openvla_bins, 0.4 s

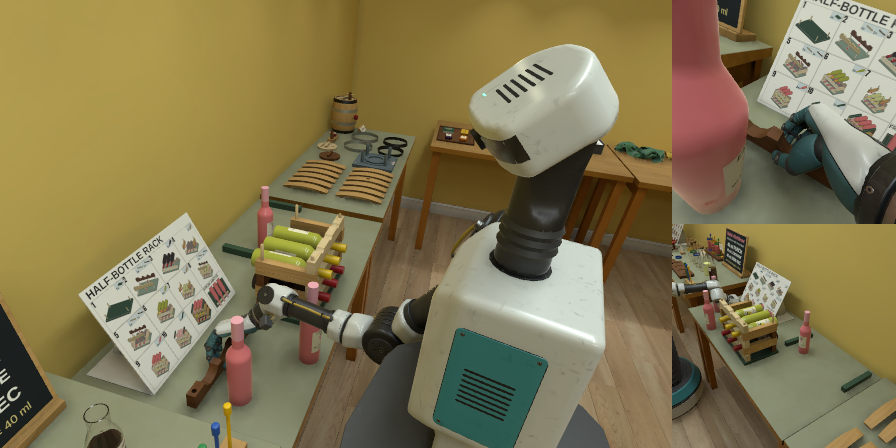R -293 349 1111, -31 94 13, -95 -31 -3, 19, tips 17 31 124, 21 66 125, 4 63 125, -12 60 121, -27 63 109. Base. Camera 902, 7 -87 -48

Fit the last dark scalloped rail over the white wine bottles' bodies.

129 111 119 128 128 128 11 128 128 128 128 128 128 128 128 128 128 128 128 128 128 128 128 128 128
